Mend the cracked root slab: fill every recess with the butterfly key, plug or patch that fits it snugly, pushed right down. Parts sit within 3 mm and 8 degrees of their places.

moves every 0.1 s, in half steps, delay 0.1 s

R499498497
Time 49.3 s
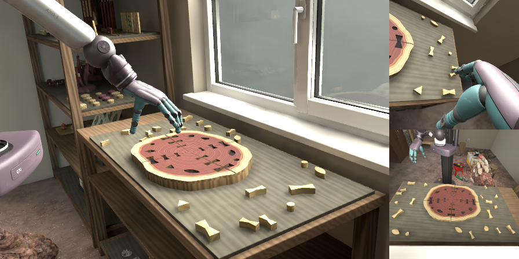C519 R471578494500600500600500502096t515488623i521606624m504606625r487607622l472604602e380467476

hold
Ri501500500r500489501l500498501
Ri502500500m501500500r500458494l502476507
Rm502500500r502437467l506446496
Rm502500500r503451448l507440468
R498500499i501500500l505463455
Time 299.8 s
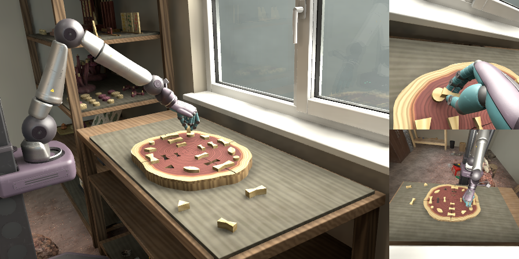C519 R487623629502597525600499496003t515537624i524555625m507556625r490543556l478542551e393520589

R477498396499472497500e492500374
R476498394501472498500e489506371
R474498393500472500500e484514371
R473500391500470500500e478520369
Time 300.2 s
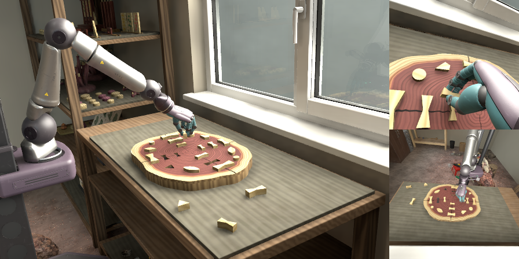C519 R483624613499597524599498512003t515537624i524555625m507556625r490543556l478542551e392519570

R473502391501470498500e474528370
R474508400501474498500
R478514414501478498500
R482518438501484498500
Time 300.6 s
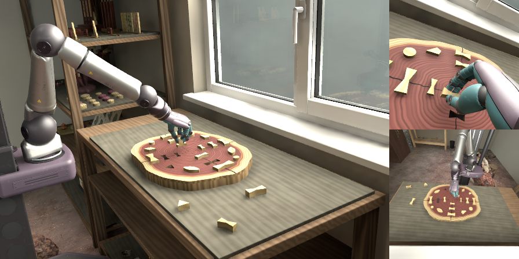C519 R479624596496597524596497527003t515537624i524555625m507556625r490543556l478542551e389523549

R489522460500488500500
R493520478
R497516490
R499510497
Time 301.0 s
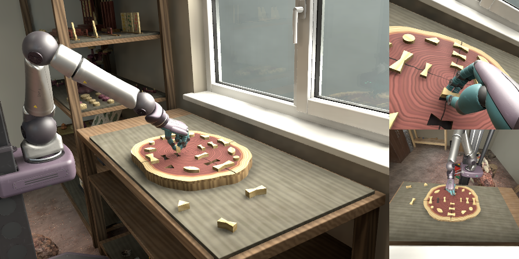C519 R477628587494597524594497535003t515537624i524555625m507556625r490543556l478542551e388527539

hold
hold
hold
hold
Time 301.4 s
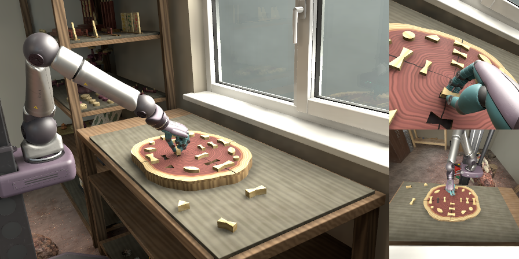C519 R477629587494597524594497535003t515537624i524555625m507556625r490543556l478542551e388528538

hold
hold
R497500501
hold
hold
R497498501
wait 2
R500502500501498498500
R500504500
R500510500
R500512500
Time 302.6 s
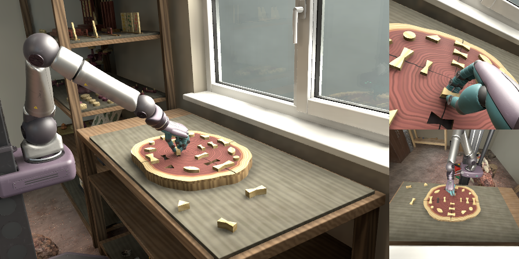C519 R477629587494597524593497536003t515537624i524555625m507556625r490543556l478542551e389528538

R497518501
R497520501
R497516501
hold
